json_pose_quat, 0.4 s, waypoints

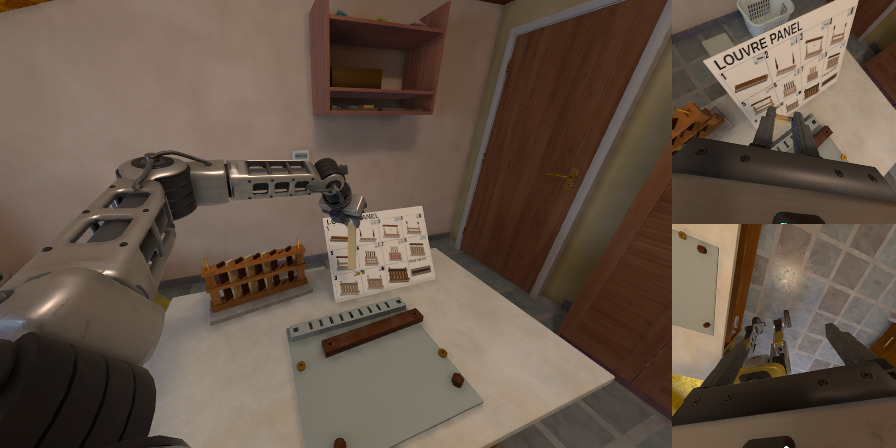R 320 -220 411, 0 0 -100, 0 -100 0, 110. L 603 397 313, 63 12 -77, 19 -98 0, 24. Base. Head 39 25. Camera 112 58 584, 70 57 -42, 63 -78 0
{"right": {"position": [0.320, -0.220, 0.411], "rotation": [0.001, -1.000, 0.000, 0.000], "gripper": 0.110}, "left": {"position": [0.603, 0.397, 0.313], "rotation": [0.031, -0.937, -0.090, -0.337], "gripper": 0.024}, "base": [0.000, 0.000, 0.000], "head": [0.681, 0.435]}

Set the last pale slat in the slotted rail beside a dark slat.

{"left": {"position": [0.576, 0.461, 0.338], "rotation": [0.105, -0.895, -0.296, -0.318], "gripper": 0.017}}
